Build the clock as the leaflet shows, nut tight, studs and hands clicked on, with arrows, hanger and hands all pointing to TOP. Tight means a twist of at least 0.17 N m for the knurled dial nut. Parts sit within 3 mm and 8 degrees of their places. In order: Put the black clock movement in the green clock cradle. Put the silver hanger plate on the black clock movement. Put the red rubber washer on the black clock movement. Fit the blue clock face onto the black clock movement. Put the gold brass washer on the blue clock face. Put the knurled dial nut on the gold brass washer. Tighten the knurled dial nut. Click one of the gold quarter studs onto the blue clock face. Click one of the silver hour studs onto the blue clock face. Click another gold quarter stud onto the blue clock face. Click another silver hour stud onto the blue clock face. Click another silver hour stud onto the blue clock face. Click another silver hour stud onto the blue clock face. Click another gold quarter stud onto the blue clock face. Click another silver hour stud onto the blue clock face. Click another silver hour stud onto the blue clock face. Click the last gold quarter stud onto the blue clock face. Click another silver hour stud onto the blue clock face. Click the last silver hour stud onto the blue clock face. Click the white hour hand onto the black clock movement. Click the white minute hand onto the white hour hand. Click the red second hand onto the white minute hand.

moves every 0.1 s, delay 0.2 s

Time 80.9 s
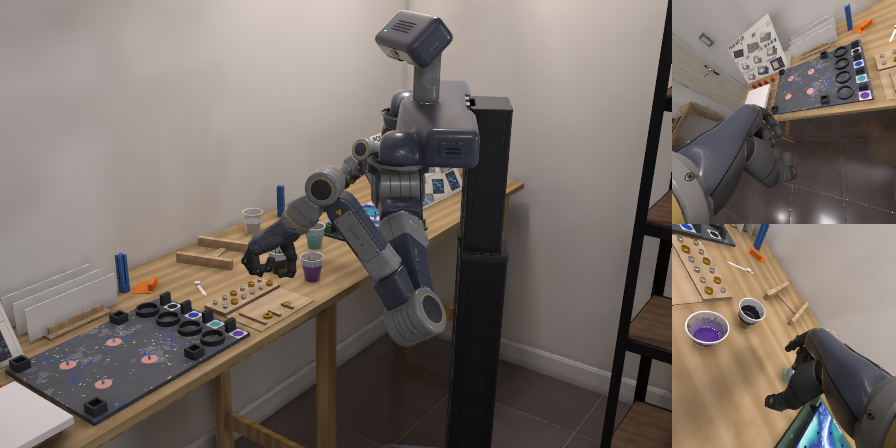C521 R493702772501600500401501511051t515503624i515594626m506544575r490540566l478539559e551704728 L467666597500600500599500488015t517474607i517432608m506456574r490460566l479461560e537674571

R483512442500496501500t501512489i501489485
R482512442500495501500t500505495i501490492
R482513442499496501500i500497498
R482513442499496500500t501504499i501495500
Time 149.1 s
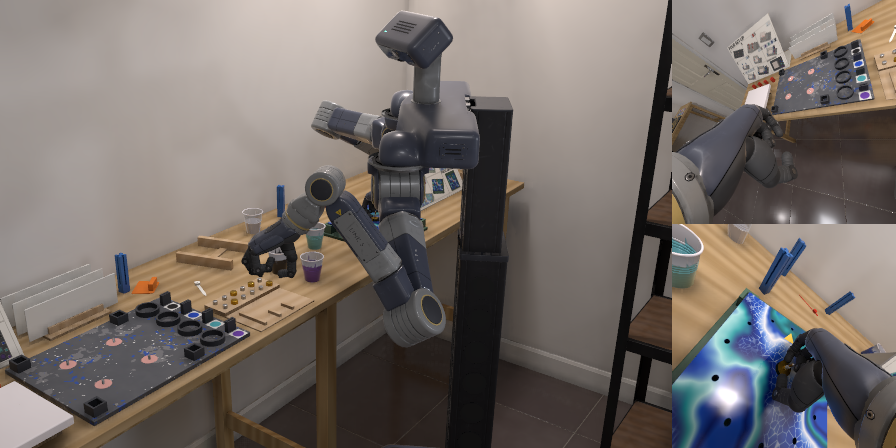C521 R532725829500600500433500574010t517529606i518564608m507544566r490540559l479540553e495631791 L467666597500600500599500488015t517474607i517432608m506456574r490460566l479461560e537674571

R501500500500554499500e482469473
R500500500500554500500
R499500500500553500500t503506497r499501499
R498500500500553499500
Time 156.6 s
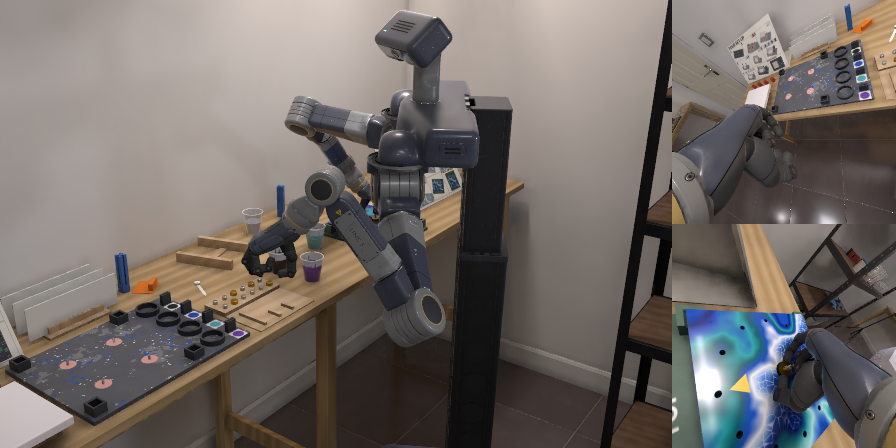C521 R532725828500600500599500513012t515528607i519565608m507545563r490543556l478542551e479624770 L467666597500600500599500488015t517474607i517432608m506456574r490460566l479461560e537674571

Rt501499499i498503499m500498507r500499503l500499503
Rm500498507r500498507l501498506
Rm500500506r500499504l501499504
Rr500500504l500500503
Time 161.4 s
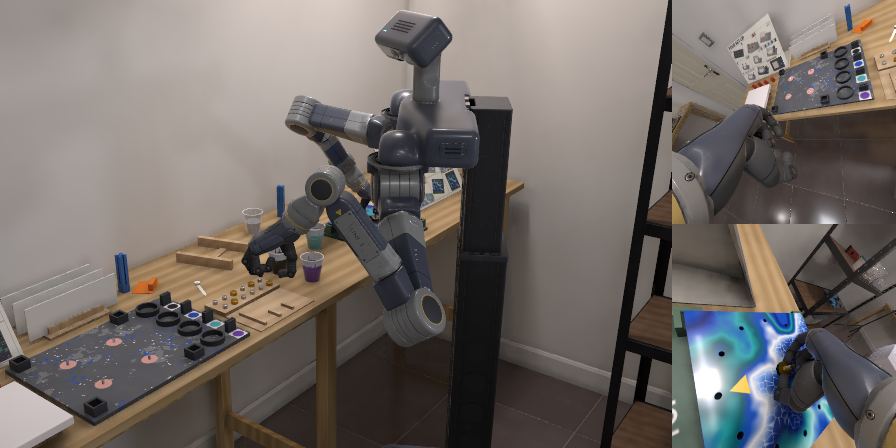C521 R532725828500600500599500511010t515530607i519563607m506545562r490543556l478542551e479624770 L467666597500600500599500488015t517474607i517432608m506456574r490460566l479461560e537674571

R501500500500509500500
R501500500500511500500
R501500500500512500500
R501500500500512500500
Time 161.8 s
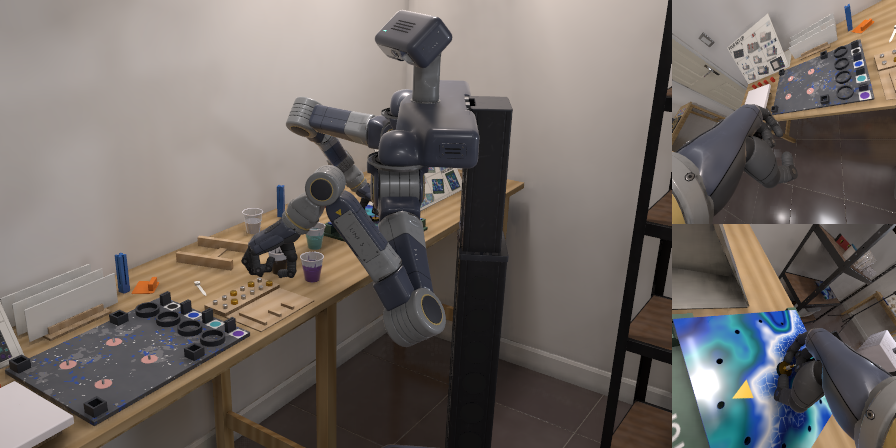C521 R532725828500600500600500499010t515530607i518563607m506545562r490543556l478542551e480625772 L467666597500600500599500488015t517474607i517432608m506456574r490460566l479461560e537674571

R501500500500511501500
R501500500500507501500
hold
hold
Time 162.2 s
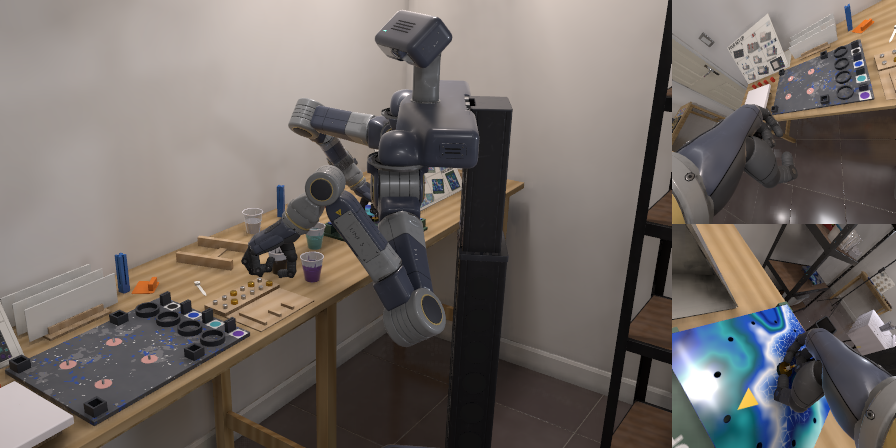C521 R532725828500600500599500483010t515530607i518563607m506545562r490543556l478542551e481627774 L467666597500600500599500488015t517474607i517432608m506456574r490460566l479461560e537674571

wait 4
Rt508514493i502487494
Rt506512495i501490495
Rt502505498i500496498
Rt499499500i500501500
Rt499498500i500502500
Rt499496500i500503500
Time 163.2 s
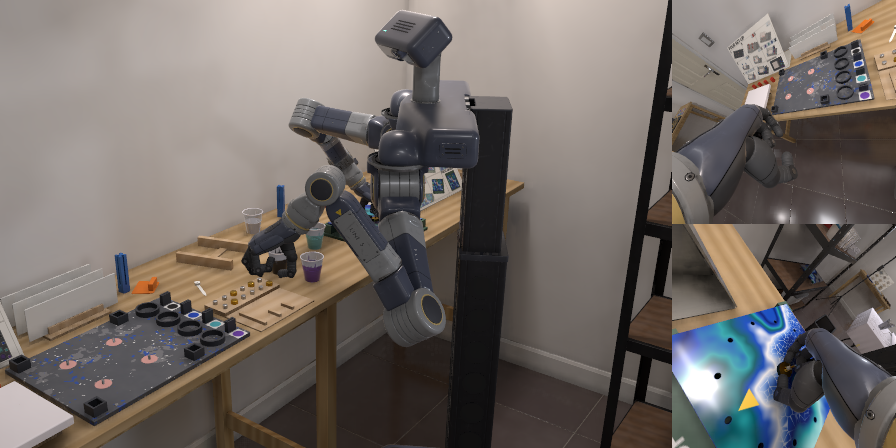C521 R532725828500600500598500483010t515529607i518564607m506545562r490543556l478542551e481627775 L467666597500600500599500488015t517474607i517432608m506456574r490460566l479461560e537674571

Rt500496500i500504500
hold
Rt501499500m500499504r500500503l500499503
Rt502500500i499501500m500498507r500499504
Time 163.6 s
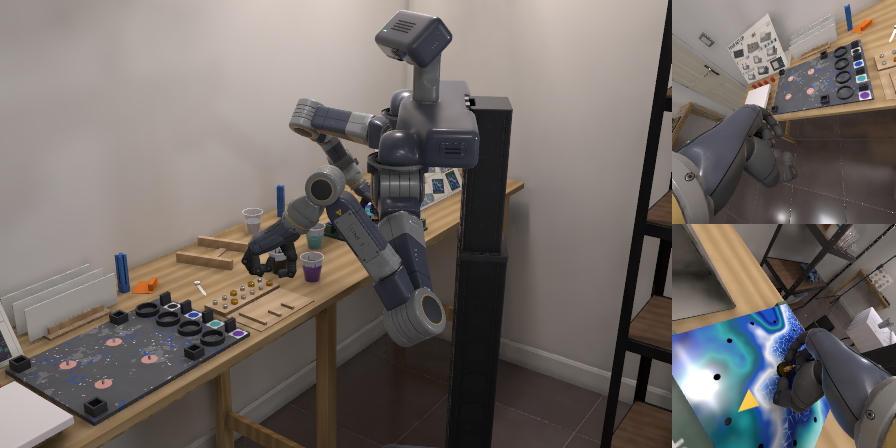C521 R532725828500600500598500482017t514525607i518567607m506545562r490543556l478542551e482627775 L467666597500600500599500488015t517474607i517432608m506456574r490460566l479461560e537674571

Rm500499508r500498507l501498506
Rm500500506l500499503
Rm500500505r500501503l500500503
Rt501500499r500500502l500500502
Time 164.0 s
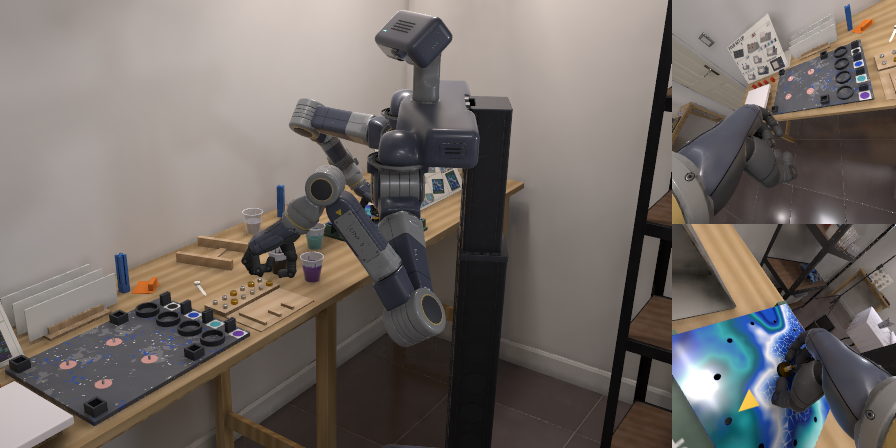C521 R532725828500600500598500482017t516525607i517569607m506543569r490541560l478540554e482627775 L467666597500600500599500488015t517474607i517432608m506456574r490460566l479461560e537674571

Rm500500502r500500502
Rt501500500
Rr500500501l501500501
R501500499r500499501
hold
Rl500499501
hold
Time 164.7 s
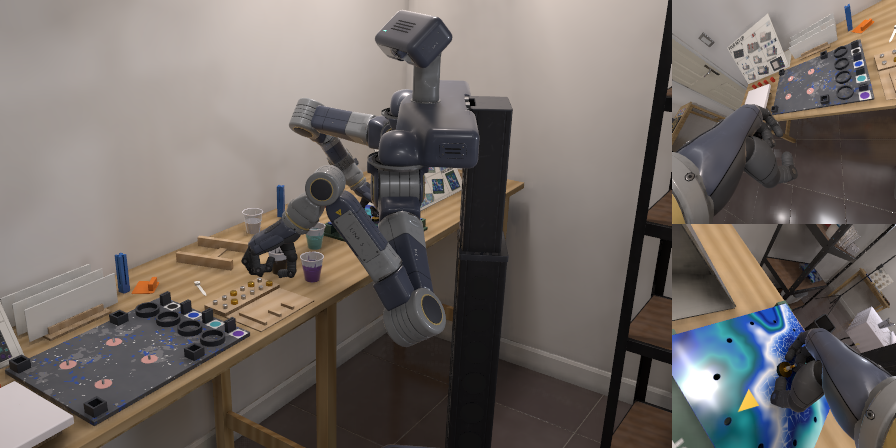C521 R532725828500600500598500482017t517525607i517569607m506543574r490540566l479540559e482627775 L467666597500600500599500488015t517474607i517432608m506456574r490460566l479461560e537674571

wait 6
R500497500i500501500
R500493500
R501482500
R501470499
R501455499
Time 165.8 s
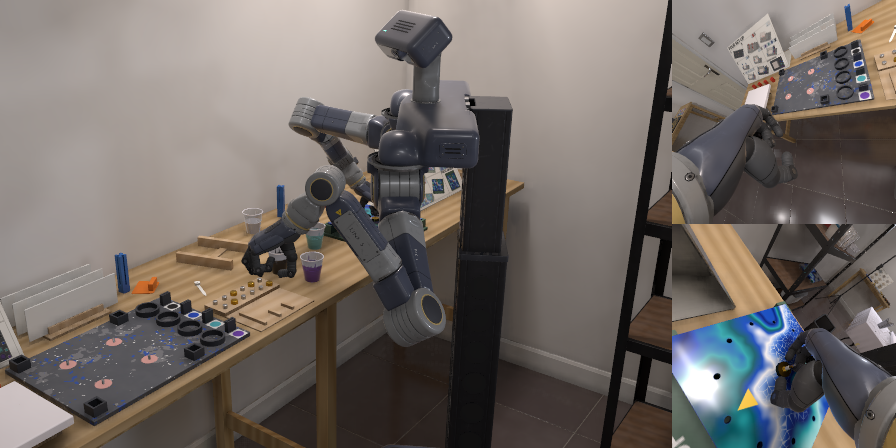C521 R532724828500600500598500482017t517525607i517569607m506544574r490540566l478539560e481626775 L467666597500600500599500488015t517474607i517432608m506456574r490460566l479461560e537674571

R499447497500499500500
R488461482500492500500
R476482465499485500500
R468497454500479499500
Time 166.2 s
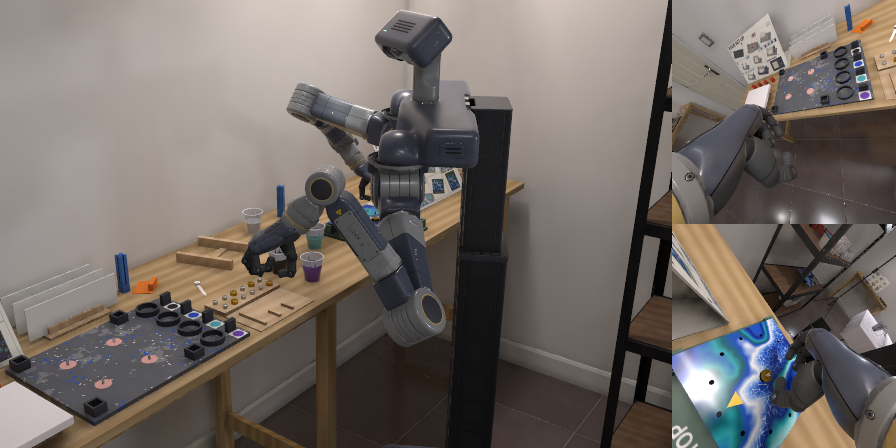C521 R532705828500600500598500483017t517525607i517570607m506544574r490540566l478539560e480613770 L467666597500600500599500488015t517474607i517432608m506456574r490460566l479461560e537674571

R465504450500476499500
R464506449500476500500e494496428
R464507449500476500500e501499427
R465507450499475500500e510496430
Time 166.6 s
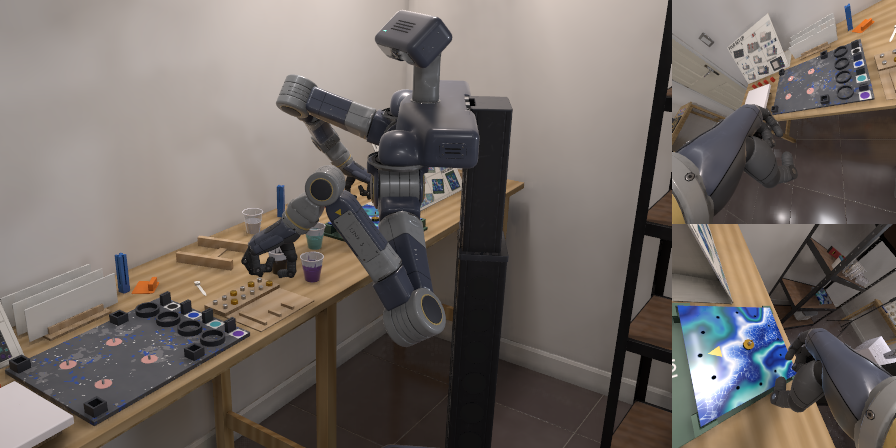C521 R518702809500600500599500512017t517525607i517570607m506544574r490540566l478539560e475605744 L467666597500600500599500488015t517474607i517432608m506456574r490460566l479461560e537674571

R464507450499475500500e517503429
R464507450500476500500e523506431
R464506450500476501500e530511433
R464507450499476501500e537522433
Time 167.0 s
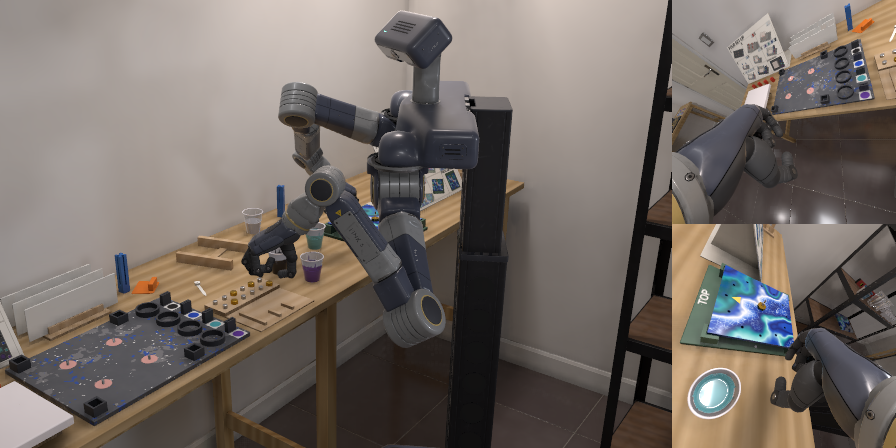C521 R502705787500600500587500549017t517525607i517570607m506544574r490540566l478539560e479605712 L467666597500600500599500488015t517474607i517432608m506456574r490460566l479461560e537674571

R464507450499475500500e543530438
R464507450499475500500e544525451
R463507450499475500500e542522463
R463507450499475500500e538517472
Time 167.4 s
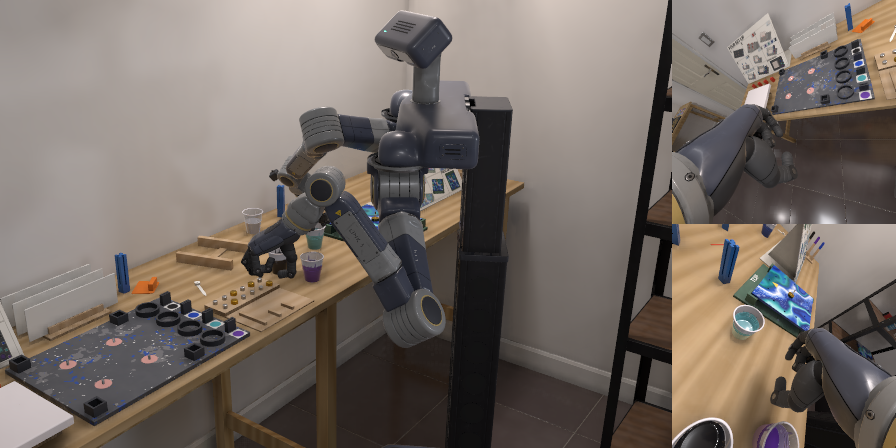C521 R485708764500600501563499577017t517525607i517570607m506544574r490540566l478539560e495614682 L467666596500600500599500488015t517474607i517432608m506456574r490460566l479461560e537674571

R464507450499475501500
R465507451500476501500
R466509453500477500500
R474518464499479500500
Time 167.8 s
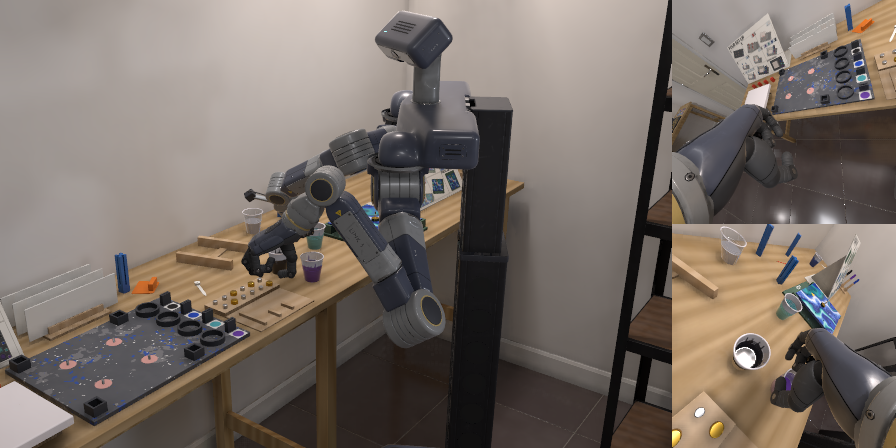C521 R469711741500600500529500596017t517525607i517570607m506544574r490540566l478539560e512621669 L467666596500600500599500488015t517474607i517432608m506456574r490460566l479461560e537674571

R483527476499482501500
R491527488499488501500
R498522497500494500500
R501512501
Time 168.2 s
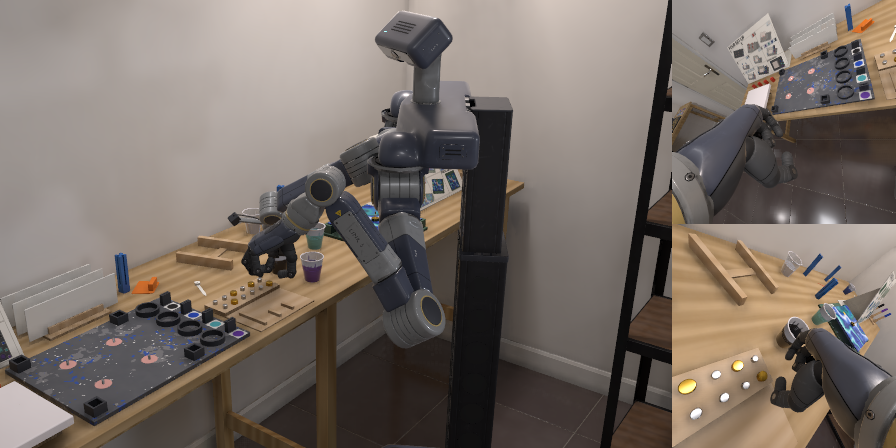C521 R457719724500600500498500600017t517525607i517570607m506544574r490540566l478539560e517627666 L467666596500600500599500488015t517474607i517432608m506456574r490460566l479461560e537674571

hold
R501500501499500501500
hold
hold
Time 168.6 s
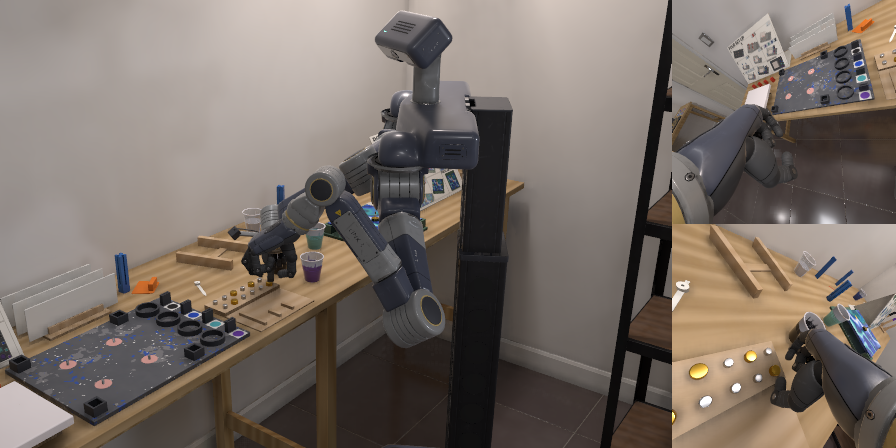C521 R456725723500600500492500600017t517525607i517570607m506544574r490540566l478539560e517631666 L467666596500600500599500488015t517474607i517432608m506456574r490460566l479461560e537674571

hold
hold
R501499502
hold
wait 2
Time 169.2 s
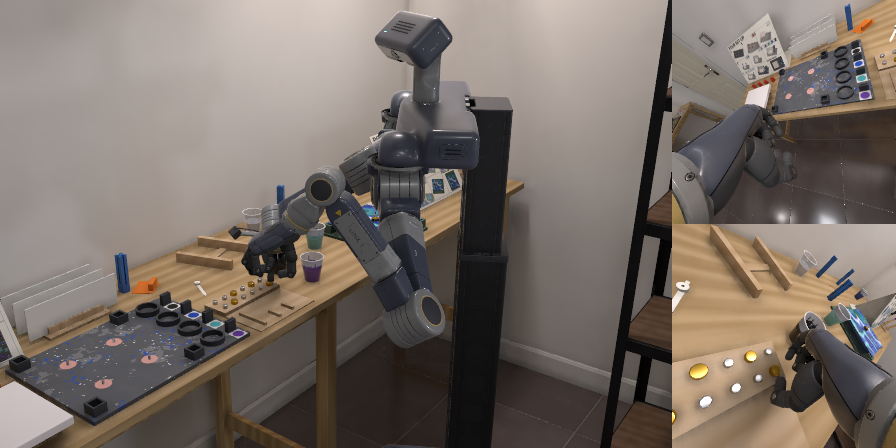C521 R456725723500600500492500600017t517525607i517570607m506544574r490540566l478539560e517631666 L467666596500600500599500488015t517474607i517432608m506456574r490460566l479461560e537674571

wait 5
R500507501
R499515502
R500515502
R500511501
